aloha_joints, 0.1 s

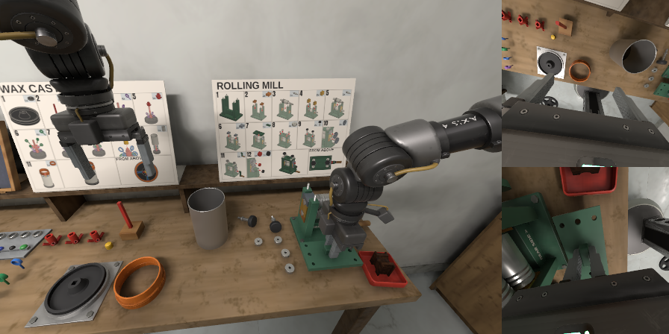R joints 126 34 -124 130 -63 15 -90, 423 -247 63, 0 0 -100, -100 0 0, 16. L joints 148 21 -126 97 -76 51 154, 487 226 293, 0 0 -100, 0 -100 0, 110. Torso joints 598. Base. Camera 141 -9 497, 85 -8 -52, -10 -100 0
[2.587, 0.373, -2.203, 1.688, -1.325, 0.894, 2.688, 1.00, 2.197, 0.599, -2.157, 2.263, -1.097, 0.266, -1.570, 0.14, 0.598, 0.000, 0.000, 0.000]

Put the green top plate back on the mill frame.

[2.585, 0.378, -2.200, 1.695, -1.322, 0.888, 2.695, 1.00, 2.331, 0.610, -2.107, 2.223, -1.154, 0.442, -1.607, 0.00, 0.600, 0.000, 0.000, 0.000]
